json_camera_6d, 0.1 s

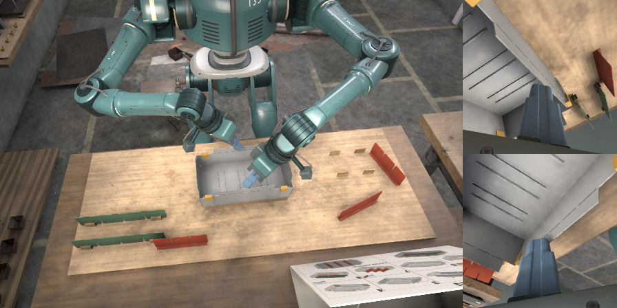R 16 -24 910, 53 45 72, -68 -29 68, 0. L 44 73 834, -49 59 64, -52 39 -76, 0. Base. Camera 833, -2 -61 -80
{"right": {"position": [0.016, -0.024, 0.910], "rotation": [-0.510, 0.847, -0.150, -0.678, -0.289, 0.676], "gripper": 0.000}, "left": {"position": [0.044, 0.073, 0.834], "rotation": [0.698, 0.705, -0.123, -0.524, 0.387, -0.759], "gripper": 0.000}, "base": [0.000, 0.000, 0.000]}

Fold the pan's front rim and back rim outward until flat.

{"right": {"position": [0.014, -0.023, 0.918], "rotation": [-0.511, 0.846, -0.151, -0.678, -0.289, 0.676], "gripper": 0.000}, "left": {"position": [0.046, 0.083, 0.841], "rotation": [0.699, 0.705, -0.123, -0.524, 0.387, -0.759], "gripper": 0.000}, "base": [0.000, 0.000, 0.000]}
